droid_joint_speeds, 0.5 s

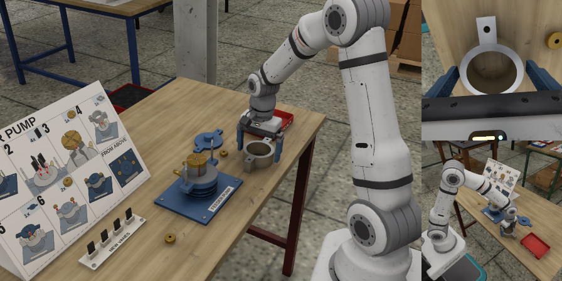R joints 37 21 117 0 42 -122, 420 -277 30, -1 0 -100, 100 -9 -1, 110. Torso joints 414. Camera 113 694 725, 36 -76 -55, -90 -44 0

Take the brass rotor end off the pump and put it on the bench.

[-0.02, -0.16, -0.07, 0.02, 0.23, 0.01, 0.37, 0.000]
